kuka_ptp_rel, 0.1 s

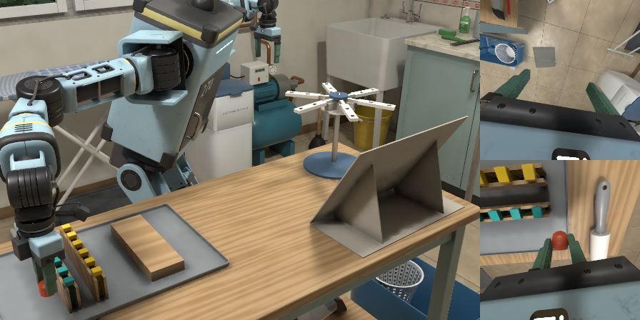R joints 112 125 -103 70 -87 77 -113, 22 -810 114, 0 -2 -100, 84 -54 1, 31. L joints 112 129 -80 133 -83 99 -126, 162 539 239, 0 0 -100, -77 64 0, 110. Torso joints 457. Base. Camera 608 -1527 770, -24 87 -42, 97 26 0

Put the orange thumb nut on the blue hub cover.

R: PTP_REL {A1 -1.26, A2 1.78, A3 2.56, A4 6.78, A5 -0.61, A6 1.54, A7 1.65}
R: GRIP(22.4)
L: PTP_REL {A1 -0.02, A2 -0.01, A3 -0.08, A4 -0.03, A5 -0.05, A6 -0.04, A7 -0.03}
